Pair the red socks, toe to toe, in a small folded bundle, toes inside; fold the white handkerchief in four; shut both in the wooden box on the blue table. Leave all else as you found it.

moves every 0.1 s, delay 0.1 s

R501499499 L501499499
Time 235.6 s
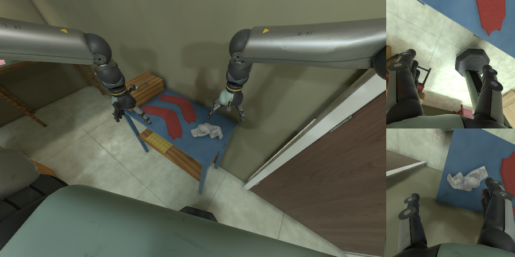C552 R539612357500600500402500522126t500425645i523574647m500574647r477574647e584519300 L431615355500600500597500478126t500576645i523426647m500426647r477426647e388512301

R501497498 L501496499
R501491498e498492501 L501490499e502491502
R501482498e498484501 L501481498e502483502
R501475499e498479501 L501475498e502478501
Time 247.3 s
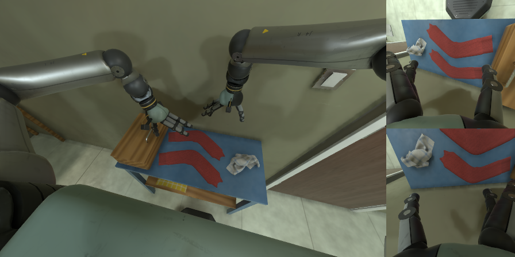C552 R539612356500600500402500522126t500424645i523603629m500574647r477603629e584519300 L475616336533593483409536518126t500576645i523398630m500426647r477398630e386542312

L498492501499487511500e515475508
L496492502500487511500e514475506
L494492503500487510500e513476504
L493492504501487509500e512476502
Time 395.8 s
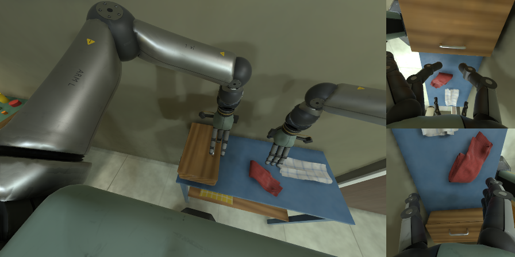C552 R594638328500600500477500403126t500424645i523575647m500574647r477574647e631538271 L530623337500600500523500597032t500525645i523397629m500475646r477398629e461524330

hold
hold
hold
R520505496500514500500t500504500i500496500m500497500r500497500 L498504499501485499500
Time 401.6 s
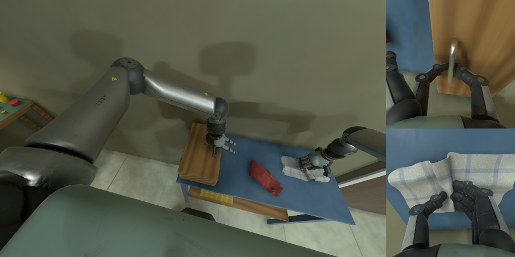C552 R660680323500600500402500520009t500485644i523512646m500512646r477511646e636566264 L530654340512598515403508521000t500509644i523400630m500492645r477399631e455551336

Rt500504500i500496500m500496500r500496500 Lt500502501i500499499r500498498
Ri500496500m500496500r500496500
Rt500504500i500496500m500496500r500496500 Lt500501500i500500499
Rt500499500i500496500m500495500r500496500 Li500498498
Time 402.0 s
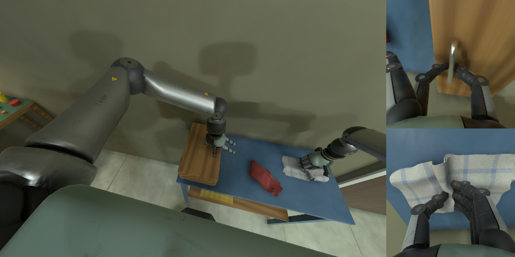C552 R660680323500600500402500520003t500488645i523508646m500509647r477507646e636566264 L530654340512598515403508521003t500511645i523401632m500490646r477399631e455551336

Ri500496500m500495500r500495500 Li500498498
Ri500495500m500500499r500495500
Ri500495500m500501500
Ri500497500m500499500r500499500 Li500498498
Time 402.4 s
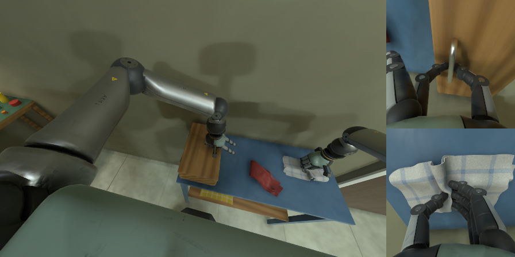C552 R660680323500600500402500520003t500486645i523503646m500508646r477502647e636566264 L530654340512598515403508521003t500511645i523402634m500490646r477399631e456551336

R500502497t500508497i500497498m500494498r500496498
Rt500517492i500493496m500489496r500492496
R500501497t500524488i500489494m500486494r500488494 L498497500500500499500i500497498e497495500
R500493497t500521489i500491495e500496501 L494487500498500492500
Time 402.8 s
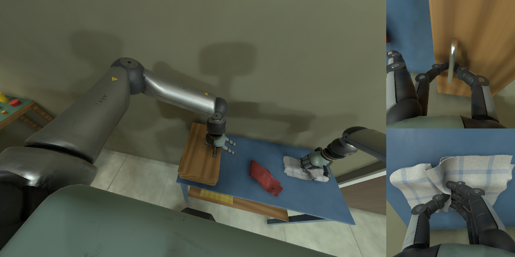C552 R660679323500600500402500520000t500491643i523498644m500507646r477496644e636565264 L530653340512598515403509521003t500511645i523404635m500490646r477399631e455550336

R499484497 L489475501497500485500i500496497
R498478499t500519489i500496498m500483493 L485469503496500482500i500495496
R497477499 L482470503496500481500m500501500
R498476499 L481472503496500481500t500498500m500503499
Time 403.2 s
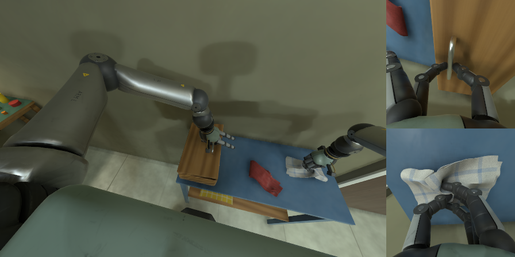C552 R660672322500600500402500520000t500495642i523492641m500510648r477490641e638561261 L525642341536593510408533520007t500512645i523399630m500488648r477399631e429549335

R499477498r500499500 L481475504496500481500t500499500
R500476499 L478476504495501481500m500505498
R499476500t500515491i500499500m500480491 L476477504495501481500m500505498
R498475499 L474479505496500481500m500506498
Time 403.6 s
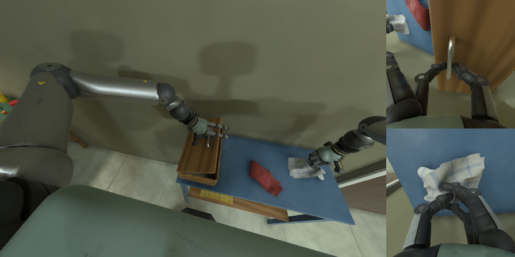C552 R660663322500600500402500520000t500497641i523491640m500511649r477489641e640556258 L518631342560580505421558518006t500512645i523397629m500488648r477399631e403553326

R498474499 L472482505496500481500m500506498
R499474499 L472485505496500482500
R499475499 L470487506495500481500m500506497
R499475499r500499500 L469490506495500481500t500499499
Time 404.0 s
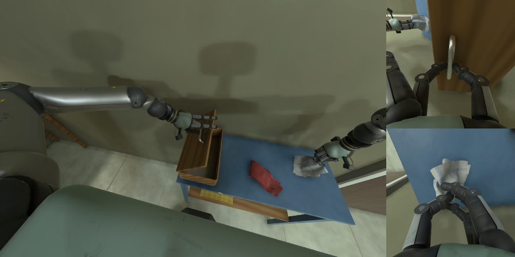C552 R660652322500600500402500520000t500497641i523491641m500511649r477489641e641552256 L507624345579561501439578513006t500512645i523397629m500489647r477399631e384558311

R499474499m500479491e500487499 L468492506495500481500t500498499m500506497
R498474499 L468495506496501481500m500507498e481508476
R499476499 L467498507496501481500e486505481
R499485499 L467501507496500481500e490507485
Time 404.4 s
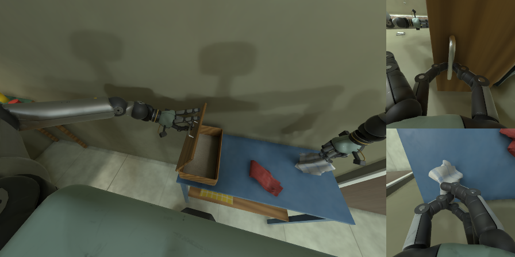C552 R661642322500600500402500520000t500498640i523491641m500511649r477488641e642546254 L494620348593537497463593508005t500512645i523397629m500490647r477399631e374561300

L468503506495500481500e493512488
Ri500499500 L468505506495500481500t500498499m500504498
L471506506496500483500
L481505503498500489500m500501499
